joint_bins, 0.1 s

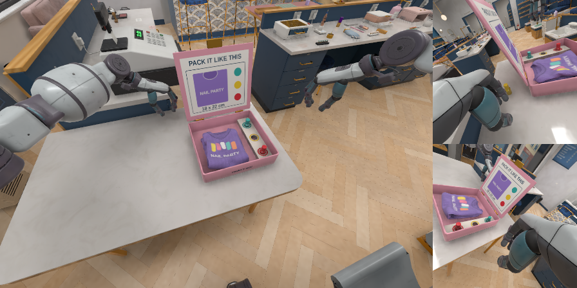R joints 105 100 -86 111 104 -50 -25, 545 -565 213, 0 0 -100, 87 50 -1, 25, tips 21 35 154, 30 81 155, 6 81 154. L joints 99 23 -80 61 111 -63 -44, 843 -16 106, -18 -10 -98, -26 96 -5, 33, tips 21 -31 153, 30 -84 154, 6 -85 154. Torso joints 467. Base. Head -20 52. Camera 193 -26 620, 58 -21 -79, -34 -94 0

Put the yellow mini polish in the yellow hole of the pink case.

128 128 128 128 128 128 128 54 128 128 128 128 128 128 128 128 128 130 124 125 123 132 128 125 71 128 128 128 128 128 128 128 128 128 128 128 128 128 128 128
